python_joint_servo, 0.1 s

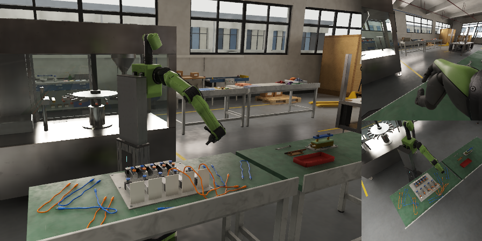R joints -58 70 57 75 77, 152 -502 1007, 2 61 -79, 95 25 21, 9, tips 18 30 106, 18 64 108, 6 43 74, -10 40 66. Torso joints 895. Base. Camera -1326 -1681 1629, 69 68 -24, 70 -71 1
arm.servo_j([-1.015, 1.227, 0.999, 1.311, 1.336])
arm.gripper.move(0.009)
arm.move_thumb(0.018, 0.030, 0.106)
arm.move_index(0.018, 0.064, 0.108)
arm.move_middle(0.006, 0.043, 0.074)
arm.move_ring(-0.010, 0.040, 0.066)
torso.move(0.895)
base.move(0.000, 0.000, 0.000)

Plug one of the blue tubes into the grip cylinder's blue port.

arm.servo_j([-1.016, 1.170, 0.970, 1.232, 1.406])
arm.move_thumb(0.018, 0.030, 0.107)
arm.move_index(0.018, 0.064, 0.107)
arm.move_middle(0.006, 0.043, 0.075)
arm.move_ring(-0.010, 0.040, 0.067)
